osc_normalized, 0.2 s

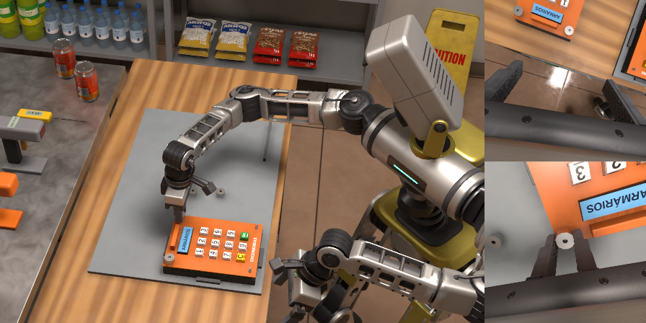R 487 -383 69, 0 0 -100, 75 66 0, 23. L 540 64 234, 33 -27 -90, -64 -77 0, 110. Base. Camera 1146 654 1472, -45 -55 -70, -79 61 3

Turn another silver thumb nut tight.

[0.000, 0.000, 0.000, 0.000, 0.000, -0.701, 0.70, 0.000, 0.000, 0.000, 0.000, 0.000, 0.000, -1.00, 0.000, 0.000, 0.000]
